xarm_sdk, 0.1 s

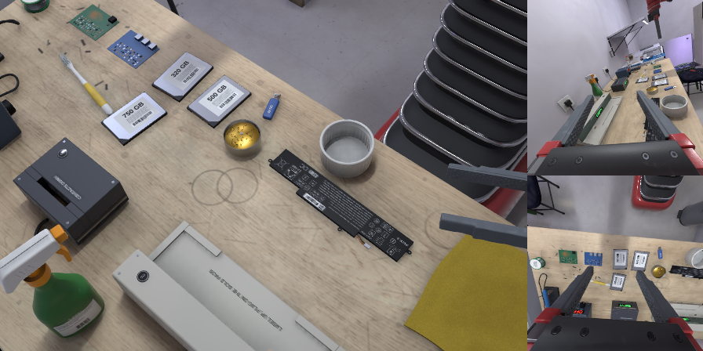R 609 -370 267, 0 0 -100, 0 100 0, 80. L 705 220 233, 42 -91 -7, -88 -38 -30, 80. Camera 1087 308 862, -36 -38 -85, -66 75 -6
right.set_servo_cartesian([608.7, -370.4, 266.6, -180.0, -0.1, 179.9])
right.set_gripper_position(850)
left.set_servo_cartesian([704.9, 219.9, 232.8, -103.1, -71.9, -142.9])
left.set_gripper_position(850)

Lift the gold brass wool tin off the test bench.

right.set_servo_cartesian([608.8, -369.9, 266.5, -180.0, -0.1, 179.9])
left.set_servo_cartesian([704.6, 220.4, 233.1, -103.1, -71.9, -142.9])
